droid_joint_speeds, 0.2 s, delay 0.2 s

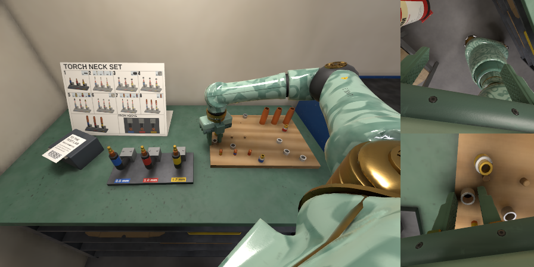R joints 94 67 -103 100 110 -87 79, 469 -392 34, -1 -1 -100, -34 -94 1, 32. L joints 143 65 -109 123 157 -121 98, 383 290 299, 0 0 -100, 0 -100 0, 110. Torso joints 277. Base. Head -40 44. Camera 154 -53 516, 55 -46 -69, -64 -77 0

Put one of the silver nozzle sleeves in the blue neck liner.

[-0.01, -0.01, 0.00, -0.01, 0.00, 0.01, -0.01, 1.00, 0.00, 0.00, 0.00, 0.00, 0.00, 0.00, 0.00, 0.00, 0.000, 0.000, 0.000, 0.00, 0.00, 0.00]
